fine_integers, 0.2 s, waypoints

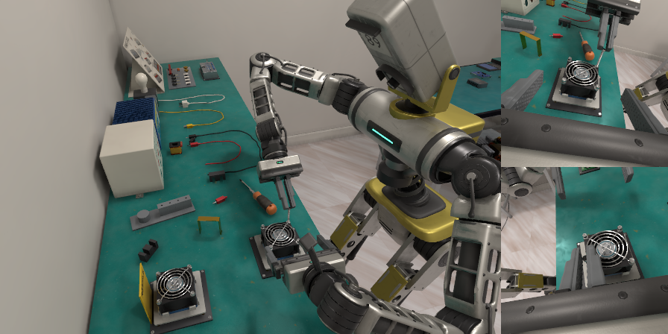R 355 -15 130, 10 82 -56, 99 -12 0, 8. L 408 119 138, -11 -92 -37, -99 13 0, 110. Base. Camera 649 517 694, -28 -76 -59, -93 37 -3
35512,-1466,13048,-17451,-15422,-9298,792,40762,11859,13751,13733,-15619,9311,11000,0,0,0

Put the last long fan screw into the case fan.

35512,-1466,12347,-17450,-15420,-9301,0,40776,11853,13757,13732,-15619,9310,11000,3,1,-2
